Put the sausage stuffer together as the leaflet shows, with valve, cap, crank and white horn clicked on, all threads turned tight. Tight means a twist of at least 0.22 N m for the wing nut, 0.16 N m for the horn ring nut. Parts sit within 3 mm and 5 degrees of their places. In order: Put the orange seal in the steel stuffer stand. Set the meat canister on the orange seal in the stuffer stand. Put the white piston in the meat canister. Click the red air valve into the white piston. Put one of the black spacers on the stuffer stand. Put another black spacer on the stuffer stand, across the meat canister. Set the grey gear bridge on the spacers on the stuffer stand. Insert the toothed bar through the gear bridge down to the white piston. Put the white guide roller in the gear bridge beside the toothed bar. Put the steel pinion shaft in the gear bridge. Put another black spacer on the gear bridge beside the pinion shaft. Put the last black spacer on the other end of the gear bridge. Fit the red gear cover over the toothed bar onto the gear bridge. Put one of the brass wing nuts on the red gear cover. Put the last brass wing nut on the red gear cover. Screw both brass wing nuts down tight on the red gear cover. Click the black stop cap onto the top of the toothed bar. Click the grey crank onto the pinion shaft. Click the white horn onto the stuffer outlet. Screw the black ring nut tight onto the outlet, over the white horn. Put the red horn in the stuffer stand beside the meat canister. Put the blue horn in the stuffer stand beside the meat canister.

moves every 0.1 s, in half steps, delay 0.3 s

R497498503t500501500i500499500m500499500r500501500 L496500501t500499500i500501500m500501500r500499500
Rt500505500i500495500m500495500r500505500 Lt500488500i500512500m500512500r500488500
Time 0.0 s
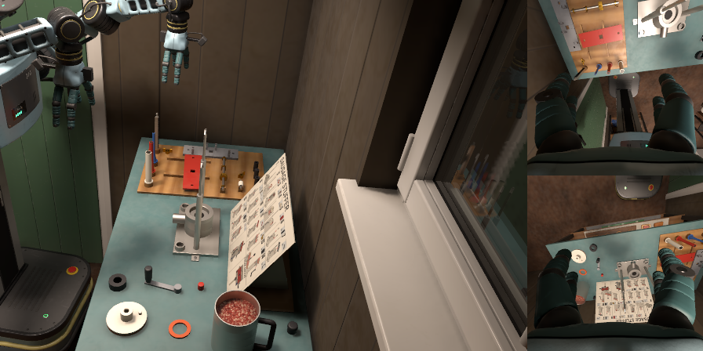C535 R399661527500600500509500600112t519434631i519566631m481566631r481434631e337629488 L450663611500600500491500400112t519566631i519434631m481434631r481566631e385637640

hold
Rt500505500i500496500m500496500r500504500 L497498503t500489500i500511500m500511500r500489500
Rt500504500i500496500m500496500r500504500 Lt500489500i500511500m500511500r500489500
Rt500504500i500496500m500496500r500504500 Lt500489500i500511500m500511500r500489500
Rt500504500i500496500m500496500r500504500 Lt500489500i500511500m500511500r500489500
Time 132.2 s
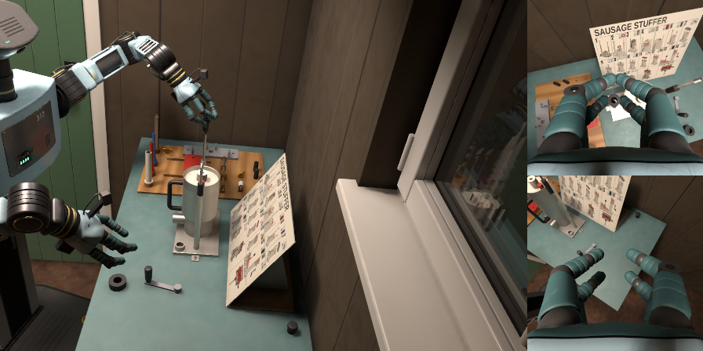C535 R450683433558571540558500418029t519478631i519522631m481522631r481477631e349678408 L481681573569571485479500402000t519507630i519494630m481484631r481513631e407663646

L497566500
L497576500
L496580501
L496576501e494514506
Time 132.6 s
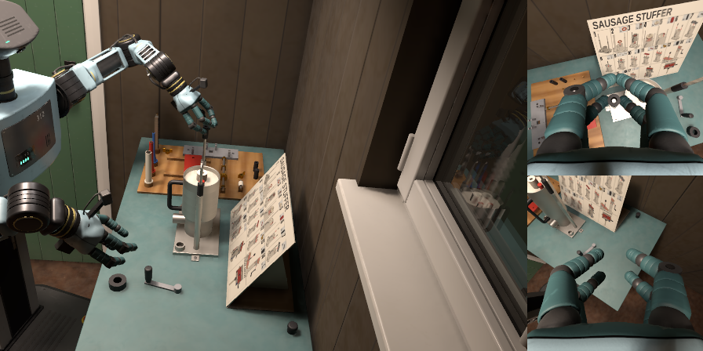C535 R450683433558571540558500418029t519478631i519522631m481522631r481477631e349678408 L481688574569571485479500402000t519507630i519494630m481484631r481513631e407665647

L496572501
L497556500
L497542500
L499524501
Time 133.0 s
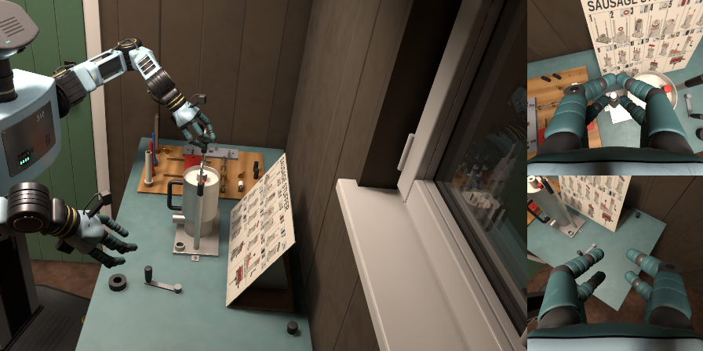C535 R450683433558571540558500418029t519478631i519522631m481522631r481477631e349678408 L481702574569571485479500402000t519507630i519494630m481484631r481513631e406669648

hold
hold
Li500503499
hold
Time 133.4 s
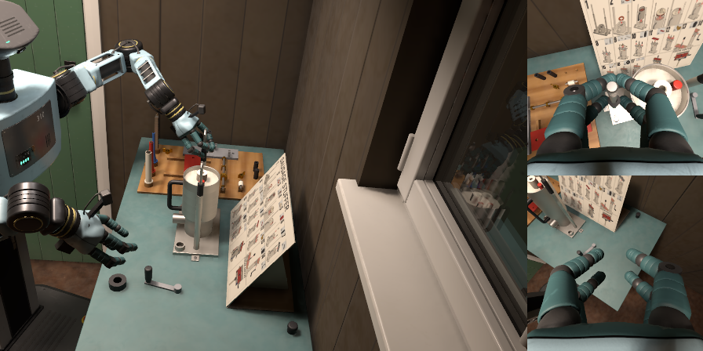C535 R450683433558571540558500418029t519478631i519522631m481522631r481477631e349678408 L481708574569570485479500402000t519507630i519494630m481484631r481513631e406671649

hold
Lt500503501i500499500m500503499r500498499
Lt500518503i500482503m500489501r500513501
Lt500531503i500464502m500473501r500530501
Lt500537500i500460500m500468500r500534500
Lt500526498
Lm500487498r500514498
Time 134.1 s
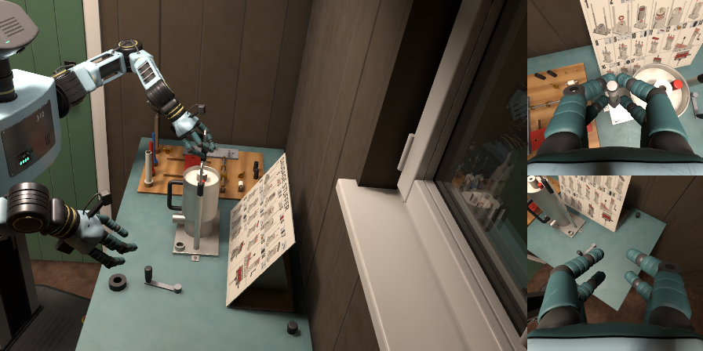C535 R449683433558571540558500418029t519478631i519522631m481522631r481477631e349678408 L481709574569571485479500402005t519512632i519491631m481483632r481515632e405671649

hold
hold
hold
hold
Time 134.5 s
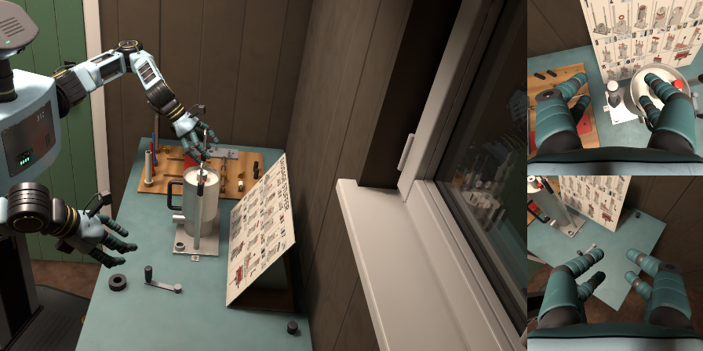C535 R450683433558571540558500418029t519478631i519522631m481522631r481477631e349678408 L481709574569571485479500402078t519548632i519454632m481453632r481547632e405671649

L486488503
L469470506
L452454512
L442444516500498500500
L439446527496488507500
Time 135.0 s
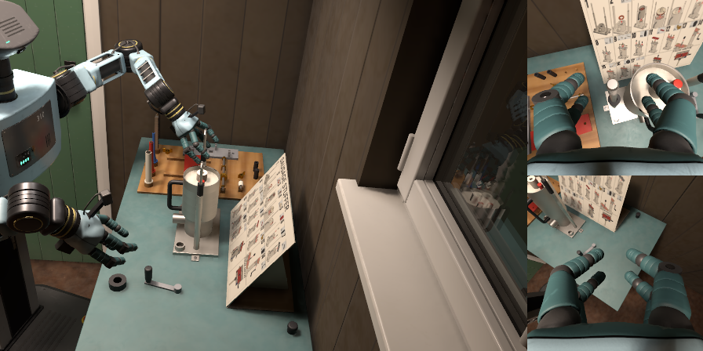C535 R450683433558571540558500418029t519478631i519522631m481522631r481477631e349678408 L480708574569571485479500402081t519549631i519452631m481451631r481549631e405671649

L438454543489470517500
L447470557480450526500
L461486568473432530500
L477500572469420531500
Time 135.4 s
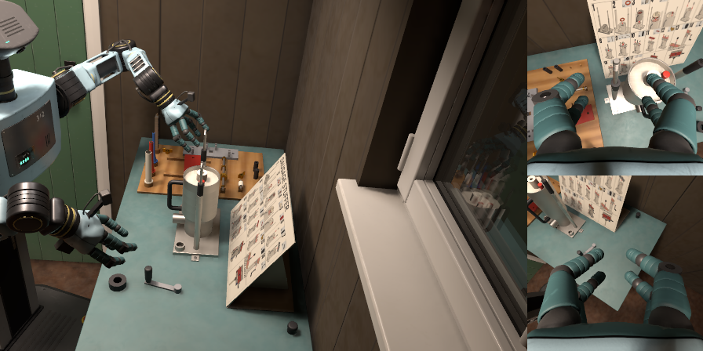C535 R449683433558571541558500418029t519478631i519522631m481522631r481477631e349678408 L471699577569571486482498402081t519549631i519451631m481451631r481549631e400672652

L491512575466416529500
L501522574466412526500
L509528573466412523500
L513536572468410522500
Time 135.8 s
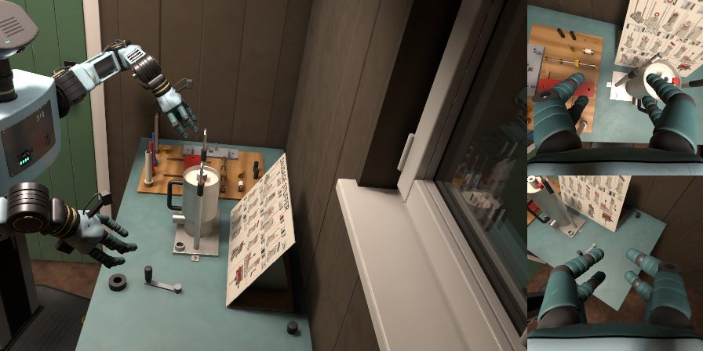C535 R449683433558571541558500418029t519478631i519522631m481522631r481477631e349678408 L465697588559581498521483404082t519549631i519451631m481451631r481549631e397674653

L518542573468410519500
L519548575469410517500
L522552578472410514500
L523556579473408513500
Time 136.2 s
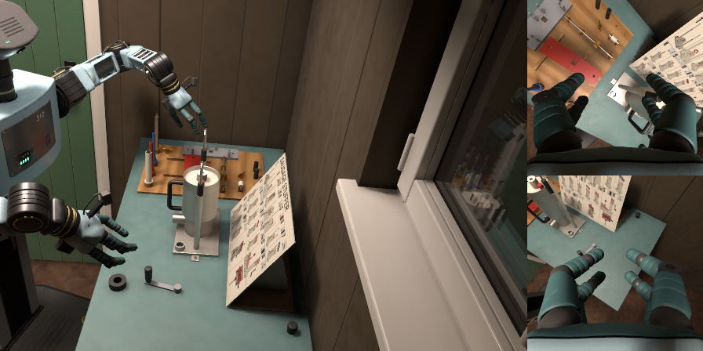C535 R450683433558571540558500418029t519478631i519522631m481522631r481477631e349678408 L466702600546588508566471431082t519549631i519451631m481451631r481549631e396675654

L523560579473408510500
L523564582475408509500
L523568585477408509500
L524572587479408507500
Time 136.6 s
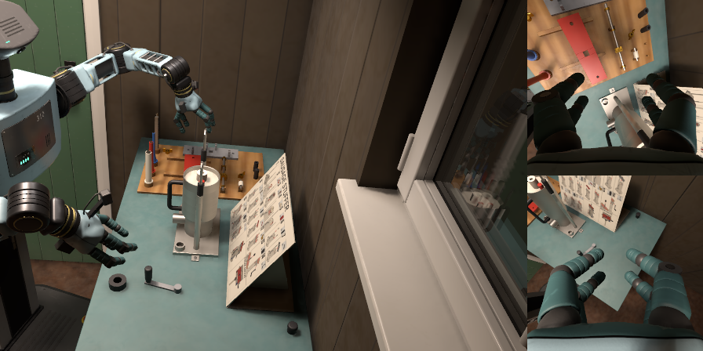C535 R450683433558571540558500418029t519478631i519522631m481522631r481477631e349678408 L470711613532594512593471479082t519549631i519451631m481451631r481549631e395677654

L522576589480406506500
L521580593482406504500
L519582595483406506500
L519584600483406506500
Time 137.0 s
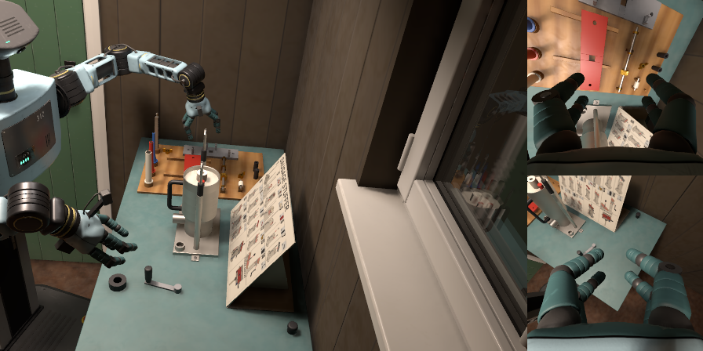C535 R450683434558571540558500418029t519478631i519522631m481522631r481477631e349678408 L474723627520597513591477534082t519549631i519451631m481451631r481549631e395678654

L518588604484406504500e528496488
L515590610486408506500e535496484
L511592614486408506500
L510584610486414506500
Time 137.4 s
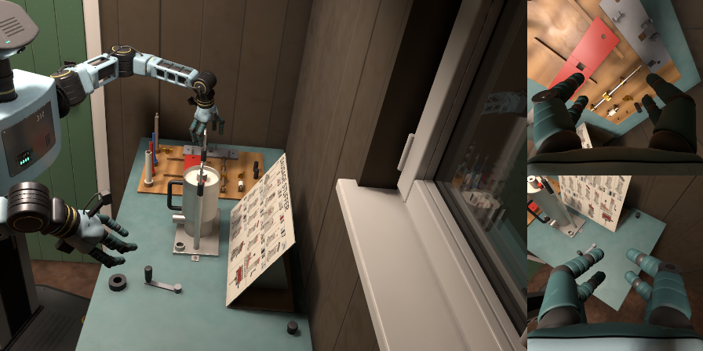C535 R450683434558571540558500418029t519478631i519522631m481522631r481477631e349678408 L477737643509599510560486578082t519549631i519451631m481451631r481549631e397679654

L507568599486426503500
L505544575490446502500
L502524544496470499500
hold
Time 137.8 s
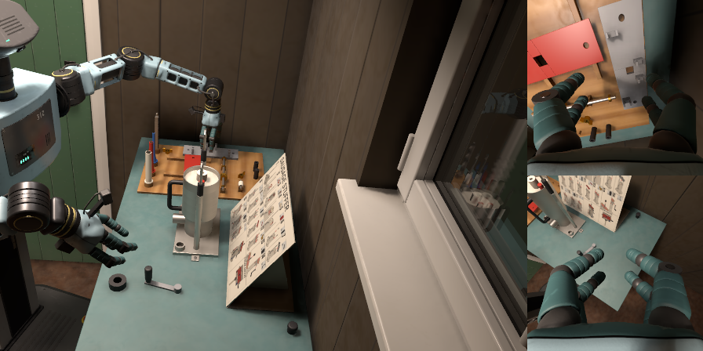C535 R450683434558571540558500418029t519478631i519522631m481522631r481477631e349677407 L479752661500600504514496599082t519549631i519451631m481451631r481549631e404678650

L499500504500496497500
hold
L499498499500500500500
hold
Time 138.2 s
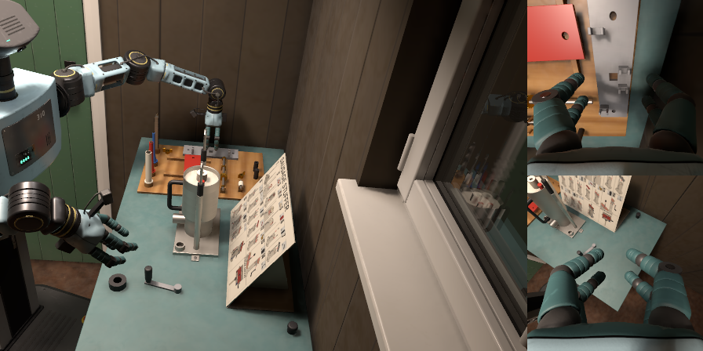C535 R450683434558571540558500418029t519478631i519522631m481522631r481477631e349677407 L480757668500600500495500600082t519549631i519451631m481451631r481549631e409680647

hold
L497520497
L497540494
L496552493
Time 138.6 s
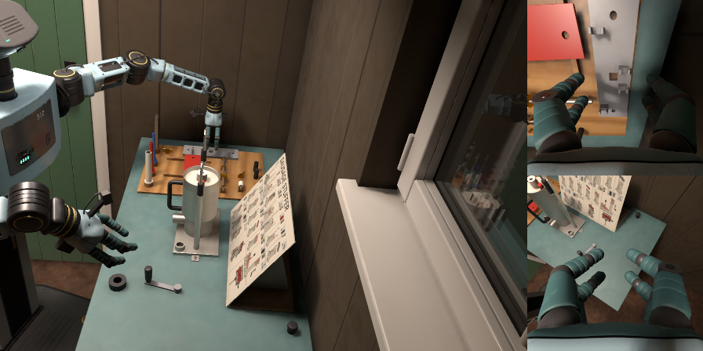C535 R450683434558571540558500418029t519478631i519522631m481522631r481477631e349677408 L480757668500600500495500600082t519549631i519451631m481451631r481549631e409680647

L497548494
L497542497
L497534500
L497522500501500499500
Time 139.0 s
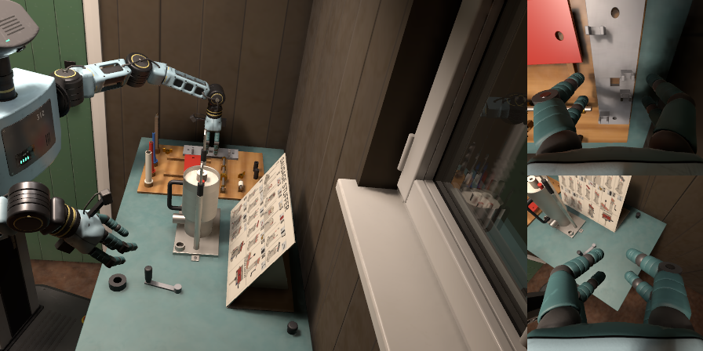C535 R450683434558571540558500418029t519478631i519522631m481522631r481477631e349677408 L480763668500600500495500600082t519549631i519451631m481451631r481549631e411682646

hold
hold
hold
Lt500496500i500505500m500505500r500495500
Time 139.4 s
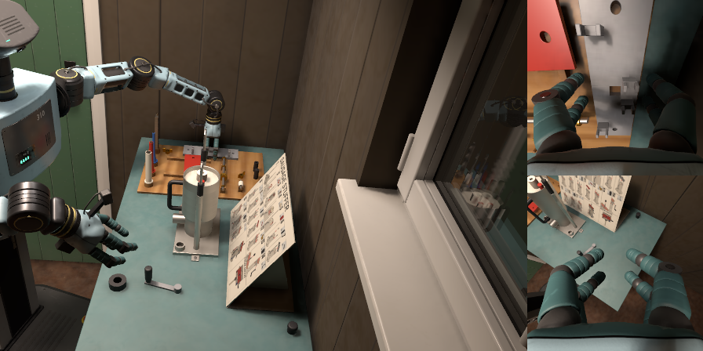C535 R450683434558571540558500418029t519478631i519522631m481522631r481477631e349677408 L479769667500600500495500600082t519549631i519451631m481451631r481549631e412684644

hold
Lt500496500m500505500r500495500
Lt500496500i500505500m500505500r500495500
Lt500496500i500505500m500505500r500495500
Lt500496500i500505500m500505500r500495500
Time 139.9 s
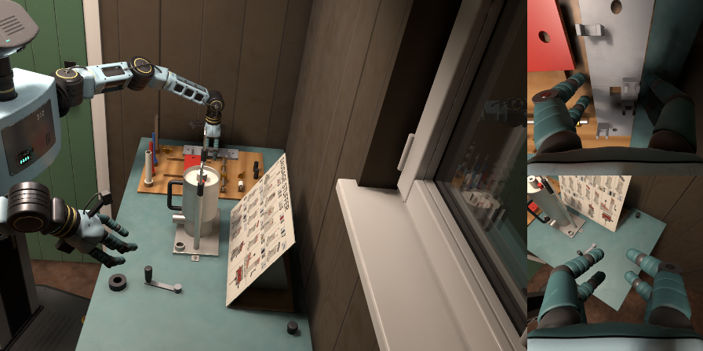C535 R450683434558571540558500418029t519478631i519522631m481522631r481477631e349677407 L479769667500600500495500600076t519546631i519454631m481455631r481545631e412684644

Lt500496500i500505500m500505500r500495500
Lt500496500i500505500m500505500r500495500
Lt500495500i500505500m500505500r500501500
Lt500501500i500505500m500501500r500501500
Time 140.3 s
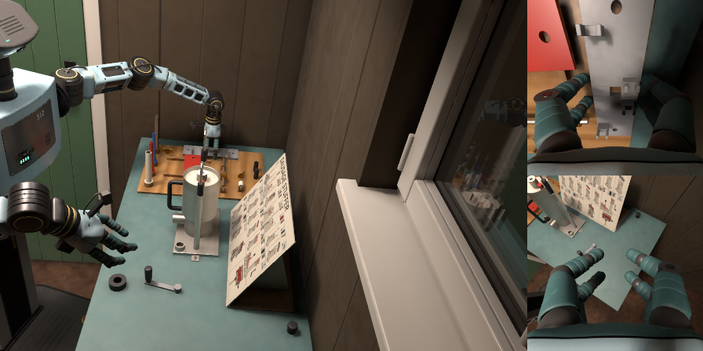C535 R450683434558571540558500418029t519478631i519522631m481522631r481477631e349677408 L479769667500600500495500600067t519541631i519458631m481459631r481541631e412684644

Lt500500499i500501500r500499500
Lt500486498i500521497m500521497r500478497
Lt500471493i500540488m500541488r500458488
Lt500462488i500553477m500553476r500446477
Lt500464489m500553476r500448477
L497490500i500553476
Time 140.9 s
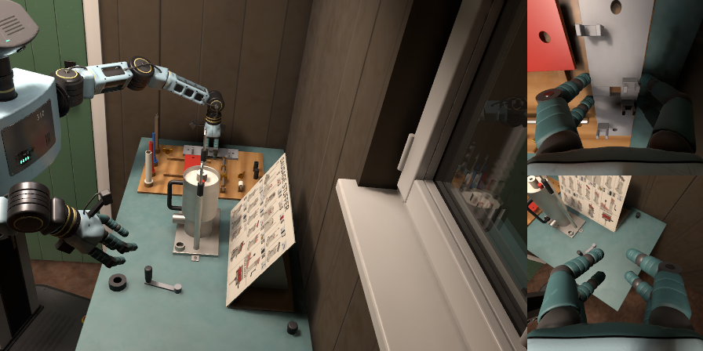C535 R450683434558571540558500418029t519478631i519522631m481522631r481477631e349677408 L479769667500600500495500600061t519538631i519461631m481462631r481539631e412684644

L497478500t500466489
L499460499
L499450499
L497456500
L499472499
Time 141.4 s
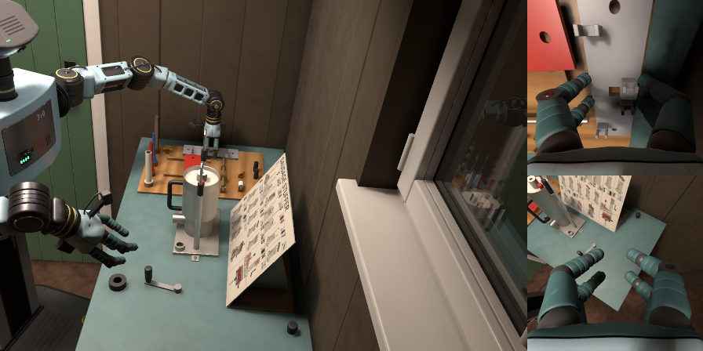C535 R450683434558571540558500418029t519478631i519522631m481522631r481477631e349677408 L479768668500600500495500600059t519537630i519462631m481462631r481537631e412684645

hold
hold
hold
L496494499
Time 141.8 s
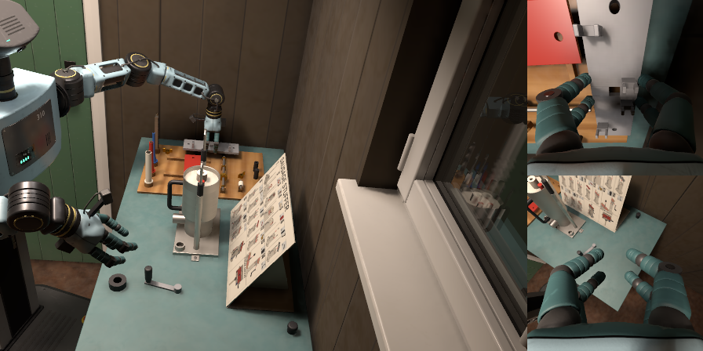C535 R450683434558571540558500418029t519478631i519522631m481522631r481477631e349677407 L479762668500600501495499600059t519537630i519462631m481462631r481537631e410682647

hold
hold
hold
hold
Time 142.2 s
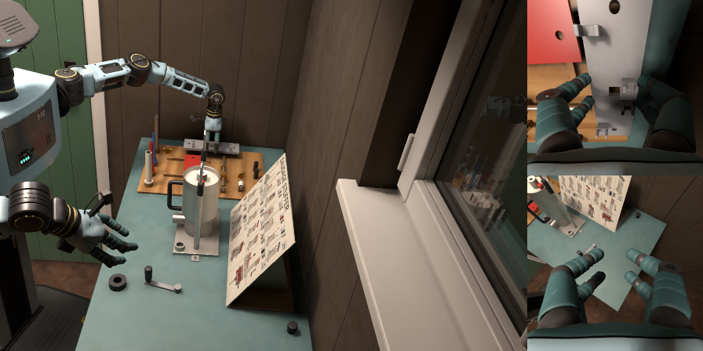C535 R450683434558571540558500418029t519478631i519522631m481522631r481477631e349677407 L480762668500600500495500600059t519537630i519462631m481462631r481537631e410682646

hold
L499494496
hold
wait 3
L505470480508522500500
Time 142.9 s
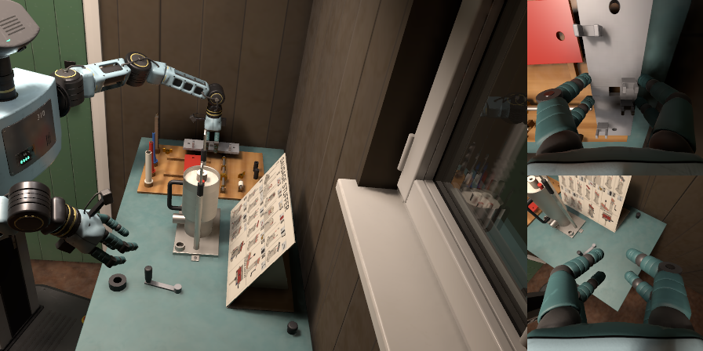C535 R450683434558571540558500418029t519478631i519522631m481522631r481477631e349677407 L480762667500600500495500600059t519537630i519462631m481462631r481537631e410682647

L514442463518544501500
L523414445527566501500
L525400438533576501500
L528394435534582502500
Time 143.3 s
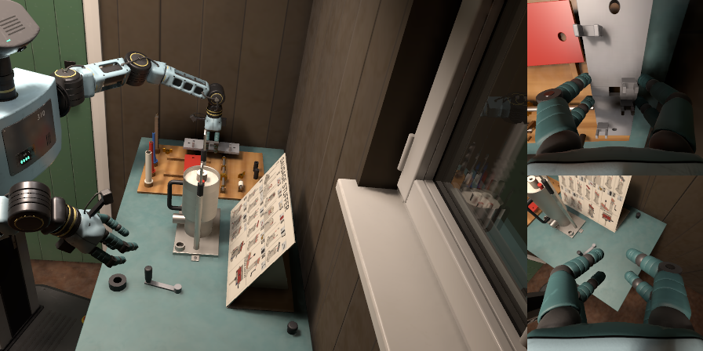C535 R450683434558571540558500418029t519478631i519522631m481522631r481477631e349677407 L480760666500600503501497600059t519537630i519462631m481462631r481537631e409681647

L526392436537586502500
L526392439537588502500
L525392440537588502500
L525392440535586504500e501476496
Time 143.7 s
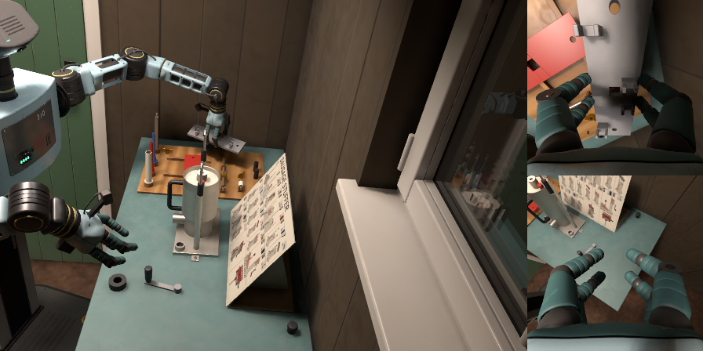C535 R450683434558571540558500418029t519478631i519522631m481522631r481477631e349677407 L485744657504598520543480588059t519537630i519462631m481462631r481537631e407677648

L522394440535586504500e504476496
L523396442535586504500e501474496
L522396443537586502500
L522396446537586502500
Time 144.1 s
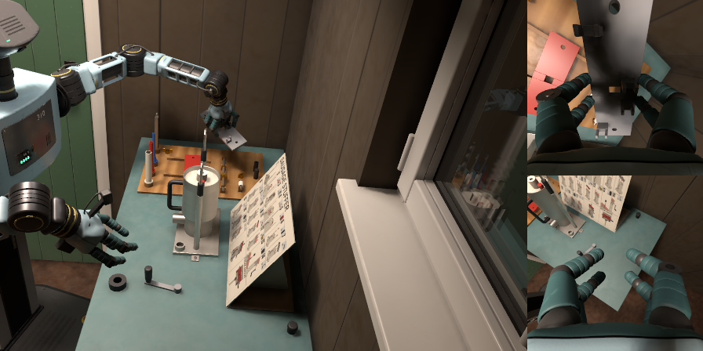C535 R450683434558571540558500418029t519478631i519522631m481522631r481477631e349677407 L490727647517592535580466550059t519537630i519462631m481462631r481537631e407674649

L522396446535586501500
L522396446534586502500
L522396446535586501500
L522396446535586501500
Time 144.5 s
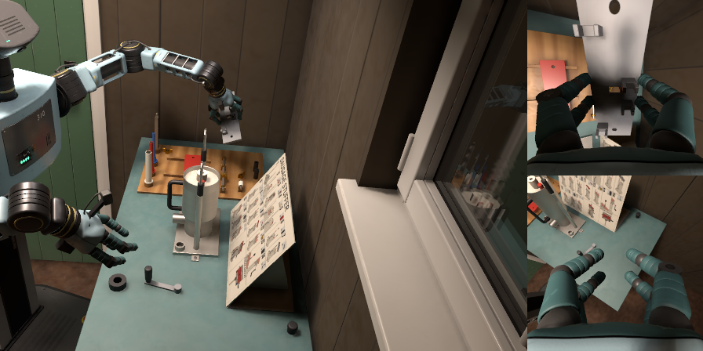C535 R450683434558571540558500418029t519478631i519522631m481522631r481477631e349677407 L495710638534584541593463498059t519537630i519462631m481462631r481537631e406671648

L524396447535586501500
L524394447535586501500
L524394447535586501500
L524394447535586501500
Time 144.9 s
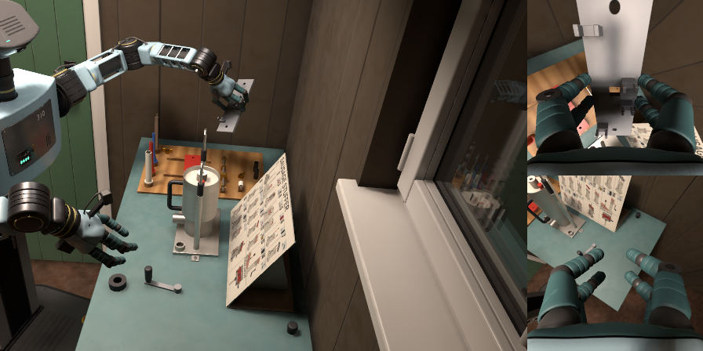C535 R450683434558571540558500418029t519478631i519522631m481522631r481477631e349677407 L500693629553577535579470447059t519537630i519462631m481462631r481537631e406668648

L525394446535586501500e513462481
L522400449531576500500
L519414455525564500500
L511442469516540498500
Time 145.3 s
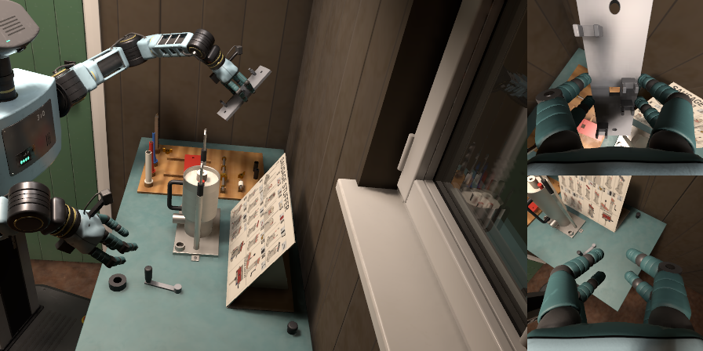C535 R450683434558571540558500418029t519478631i519522631m481522631r481477631e349677407 L505676620566573520543486411059t519537630i519462631m481462631r481537631e407665647

L504468484
hold
L497494500501502499500
L496496501
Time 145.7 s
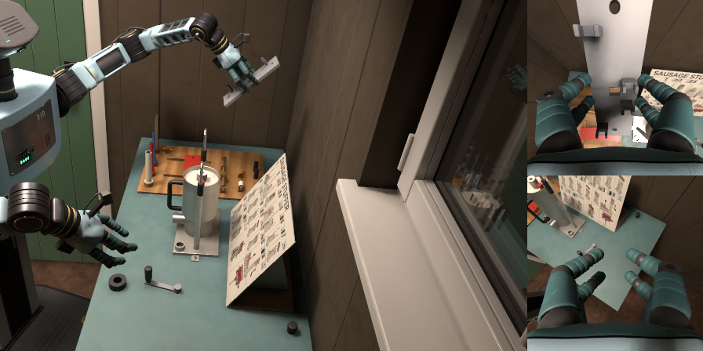C535 R450683433558571540558500418029t519478631i519522631m481522631r481477631e349677407 L508663613570571507511499401059t519537630i519462631m481462631r481537631e410659643

Lt500466490m500553475
hold
R497496500 L496494499
R497488500e503490500 L496486499e503488497
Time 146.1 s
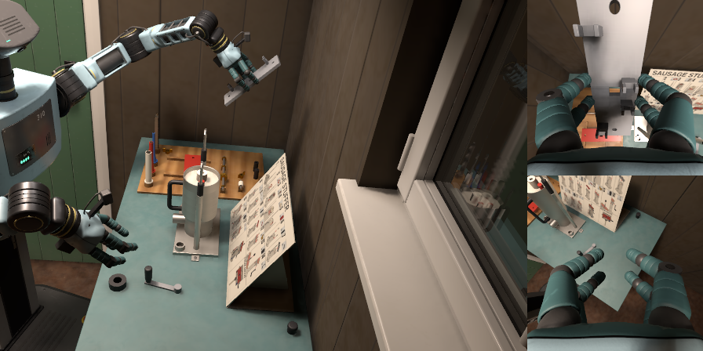C535 R450683434558571540558500418029t519478631i519522631m481522631r481477631e349677407 L508662613570571506509500400059t519537630i519462631m481462631r481537631e410658643

R497476500e503476500 L496472499e503474497
R497460500e503462500 L496458501e501460499
R496448499e504452501 L496444501e503450497
R494434500e507446501 L494434500e506442494
R497436500e507446501 L496434499e506440494
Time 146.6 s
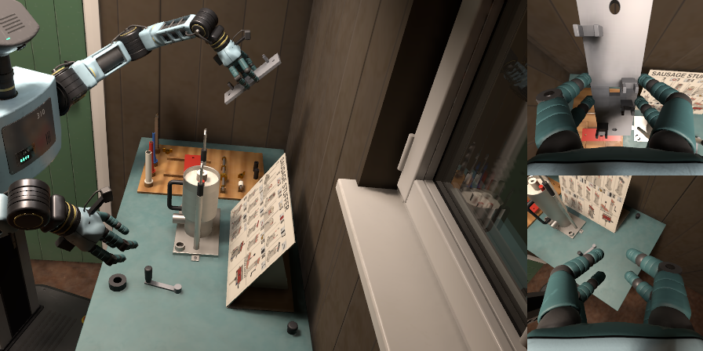C535 R450681434558571540558500418029t519478631i519522631m481522631r481477631e349676408 L508660613570571506509500400059t519537630i519462631m481462631r481537631e410657643

R497438500e506444500 L496436499e504440496
R497442500e504444501 L497440500e503442497
R497442500e503446500 L497440500e503442497
R497442500e503446500 L496440499e503442497
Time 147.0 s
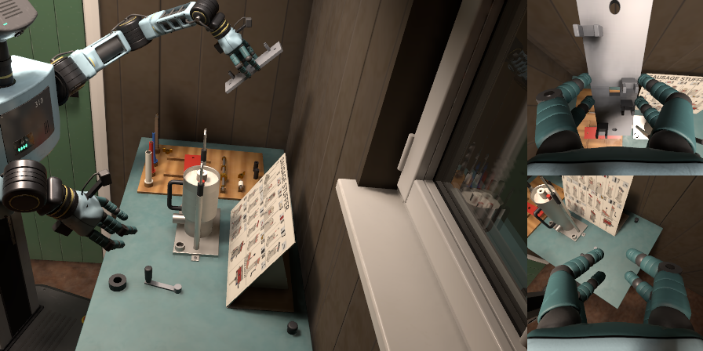C535 R450671434558571540558500418029t519478631i519522631m481522631r481477631e349667408 L508650613570571506509500400059t519537630i519462631m481462631r481537631e410648642

R497444500e503444500 L494440500e503442497
R496448499e501446501 L494444500e501446499
R496448499e503448500 L494446500e501446499
R496448499e503448500 L496446499e503446497
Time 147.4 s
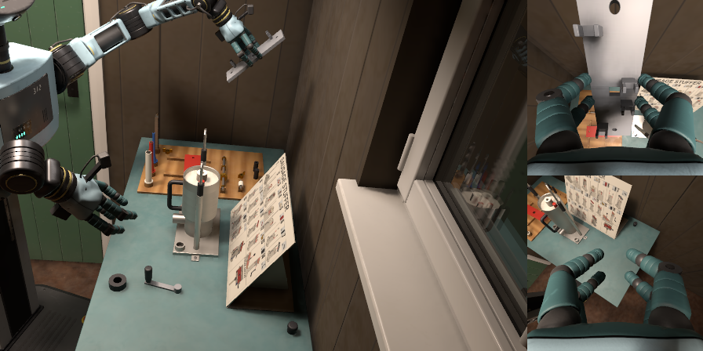C535 R450661434558571540558500418029t519478631i519522631m481522631r481477631e350658408 L509641613570571506509500400059t519537630i519462631m481462631r481537631e411639642

R497448500e503450500 L496444499e503446497
R497446500e503448500 L496444499e503446497
R496448501e503448500 L496446499e503446497
R496448501e503450500 L497446500e503448497
